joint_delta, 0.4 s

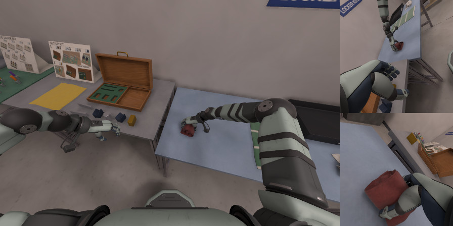R joints 103 23 25 79 -9 -23 -85, 546 -129 814, 0 1 -100, 31 95 1, 77, tips 13 -4 104, 18 86 105, 4 86 105, -10 86 102. L joints 166 80 21 126 52 -22 -99, 384 273 997, 0 -1 -100, -50 86 -1, 42, tips 13 -12 104, 18 -67 105, 3 -67 106, -11 -67 102. Torso joints 740. Base. Head 0 50. Camera 131 1 1469, 64 0 -77, 0 -100 0

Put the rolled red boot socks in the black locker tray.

R500500500500500500500483t500510500i500492500m500491500r500491500 Lt500500500m500500500 B500500500
